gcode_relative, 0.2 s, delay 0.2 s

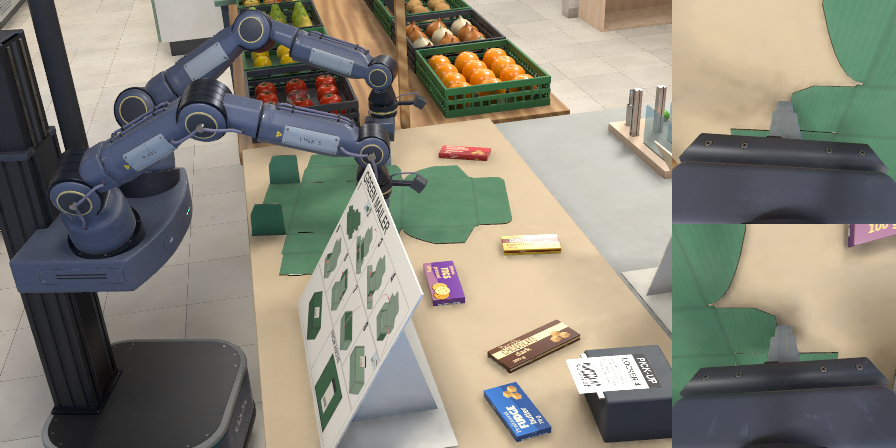R 653 -207 14, 0 5 -100, 1 -100 -5, 0. L 646 216 12, 0 1 -100, 2 -100 -1, 0. Base. Camera 797 -1678 859, -13 87 -47, 99 11 -9

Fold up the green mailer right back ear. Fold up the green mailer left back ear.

T1 G91 G1 X0.2 Y4.2 Z10.3 A7.1 B-0.2 C0.3 S0.3
T2 G91 G1 X-0.1 Y-0.3 Z0.1
